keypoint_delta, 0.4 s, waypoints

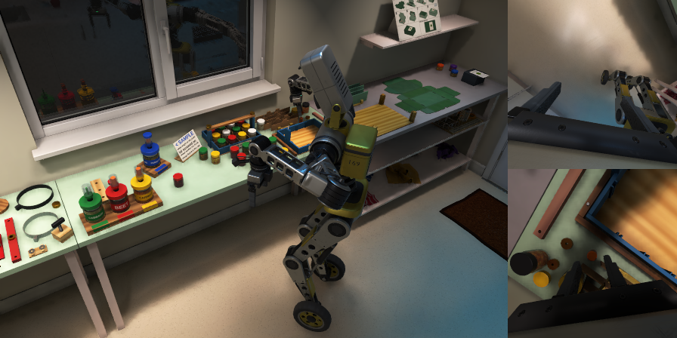R 301 1228 2133, 25 97 -4, -16 0 -99, 42. L 31 971 1091, 0 100 0, 38 0 93, 110. Base. Camera 1307, 1 62 79, 100 -1 0

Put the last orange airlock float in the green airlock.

R508536501499501500500501500 L500500500 B500500500
